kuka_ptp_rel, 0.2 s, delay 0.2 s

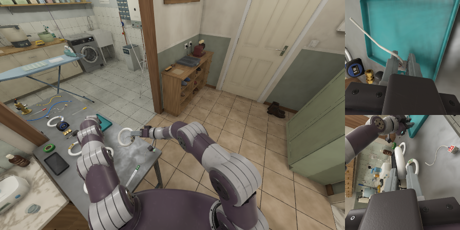R joints -35 32 55 57 117 52 -91, 446 274 173, 13 95 -28, 53 -31 -79, 19. L joints 40 78 10 34 -19 22 -62, 583 657 42, 38 48 -79, -48 -63 -61, 19. Torso joints 753. Base. Camera 25 9 781, 70 4 -71, 6 -100 0

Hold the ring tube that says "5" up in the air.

R: GRIP(0.0)
L: PTP_REL {A1 -0.02, A2 0.06, A3 0.00, A4 -0.05, A5 -0.04, A6 0.00, A7 0.06}
L: GRIP(0.0)
